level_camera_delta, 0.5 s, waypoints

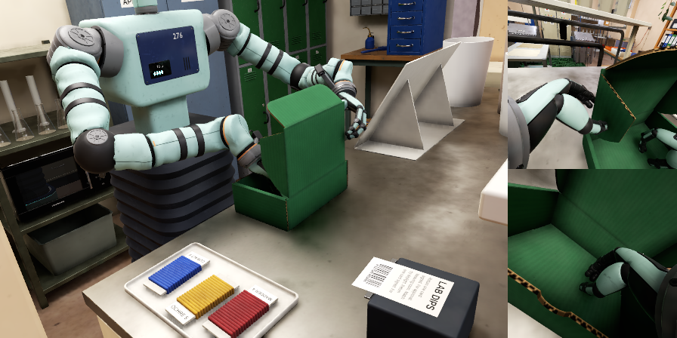R 32 439 834, 18 98 11, 74 -6 -67, 13, tips 13 26 105, 17 51 105, 4 51 105. L 177 304 892, -54 62 -57, -74 -2 68, 36, tips 11 -13 105, 18 -62 106, 3 -63 105. Base. Camera 456, -4 39 92, 100 9 0

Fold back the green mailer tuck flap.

R499512500501500500523t497487501i500500500m499517505 L491491485500500500464t505464488i499522493m500512496 B500500500
